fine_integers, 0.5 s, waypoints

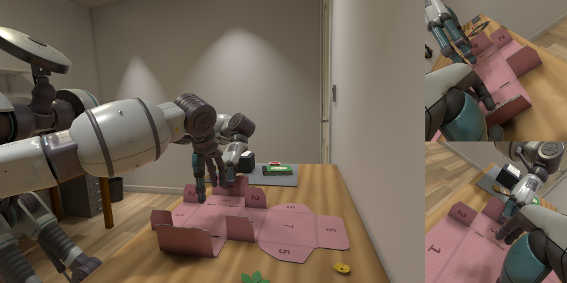R 779 -40 98, 1 1 -100, 2 100 1, 103, tips 22 -2 153, 30 120 155, 6 123 154. L 781 160 30, 0 -10 -100, 2 100 -10, 15, tips 24 -33 134, 25 -83 136, 8 -54 93. Base. Camera 1033 -727 351, -32 93 -16, 95 32 -6
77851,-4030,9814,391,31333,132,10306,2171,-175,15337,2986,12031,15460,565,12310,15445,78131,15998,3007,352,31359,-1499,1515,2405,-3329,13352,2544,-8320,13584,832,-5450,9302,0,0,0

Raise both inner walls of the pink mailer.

77862,-3921,5566,386,31320,149,7124,2169,1178,15336,2989,10295,15477,569,10523,15444,78118,16361,2893,362,31244,-3064,583,2458,-4033,13094,2719,-7281,13228,832,-5400,8951,-6,8,0
